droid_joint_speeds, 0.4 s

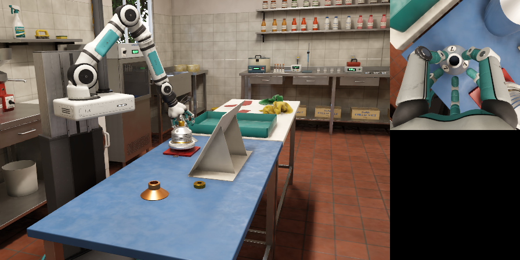R joints -74 35 124 3 -8 141, 207 523 91, 14 47 -87, 37 -84 -39, 54, tips 0 -35 146, 34 -11 147, 21 28 146, -20 29 146, -33 -11 146. Torso joints 738. Base. Camera 1572 -865 543, -66 71 -24, 73 68 -2

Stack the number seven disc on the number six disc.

[0.00, 0.26, -0.64, -0.14, 1.12, 0.13, 0.66, 0.000, 0.000, 0.000, 0.000, 0.000, 0.000, 0.000, 0.000, 0.000, 0.000, 0.000, 0.000, 0.000, 0.000, 0.000, 0.000, 0.000, 0.000, 0.000]
